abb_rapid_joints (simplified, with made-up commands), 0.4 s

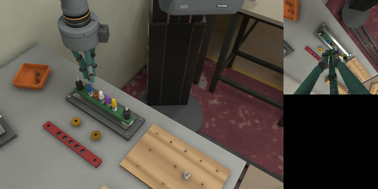R joints 43 2 26 121 -11 39 -106, 390 -333 170, -1 -1 -100, -79 61 1, 11. Torso joints 840. Base. Camera 940 -192 737, -64 2 -77, 3 100 0
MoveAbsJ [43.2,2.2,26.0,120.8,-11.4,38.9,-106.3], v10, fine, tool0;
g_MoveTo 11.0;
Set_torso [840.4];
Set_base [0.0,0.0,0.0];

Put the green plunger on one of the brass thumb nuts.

MoveAbsJ [39.7,0.4,37.8,96.0,-23.0,58.3,-102.9], v300, fine, tool0;
g_MoveTo 3.5;
Set_base [0.1,0.1,0.0];
